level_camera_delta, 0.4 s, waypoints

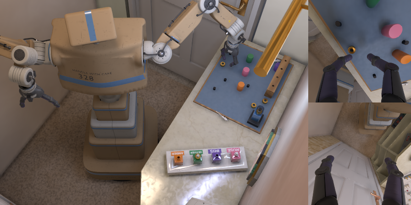R -507 1361 725, 0 100 0, 100 0 -1, 126, tips 0 -74 146, 0 74 147. L 361 1653 1137, -1 100 -1, 59 -1 -81, 37, tips 0 27 146, 0 -26 146. Base. Camera 2571, -2 88 47, 100 2 0

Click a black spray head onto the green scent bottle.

R500500500500500500500 L532523589501461500499t500500500i500500500 B500500500
